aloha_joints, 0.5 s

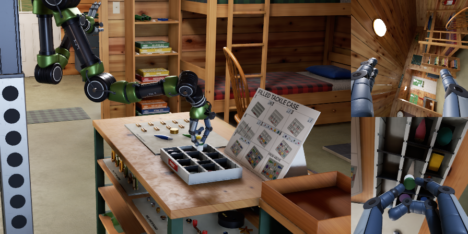R joints 38 18 84 31 -80 125, 531 -510 101, -3 -1 -100, -95 -30 3, 0, tips 0 -18 145, 12 19 147, -12 -22 98. L joints 48 -6 143 0 -70 0, 410 586 478, 64 71 29, 19 22 -96, 126, tips 0 75 145, 12 -74 147, -12 -74 147. Torso joints 731. Base. Camera -249 -2288 718, 35 90 -26, 93 -36 1
[0.845, -0.113, 2.503, 0.008, -1.219, -0.007, 1.00, 0.000, 0.075, 0.145, 0.012, -0.074, 0.147, -0.012, -0.074, 0.147, 0.671, 0.320, 1.473, 0.547, -1.404, 2.176, 0.00, 0.000, -0.018, 0.145, 0.012, 0.019, 0.147, -0.012, -0.022, 0.098, 0.731, 0.000, 0.000, 0.000]

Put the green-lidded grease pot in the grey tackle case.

[0.845, -0.113, 2.503, 0.008, -1.219, -0.007, 1.00, 0.000, 0.075, 0.145, 0.012, -0.074, 0.147, -0.012, -0.074, 0.147, 0.756, 0.398, 1.311, 0.507, -1.269, 2.228, 0.00, 0.000, -0.015, 0.144, 0.012, 0.014, 0.145, -0.012, -0.022, 0.098, 0.731, 0.000, 0.000, 0.000]
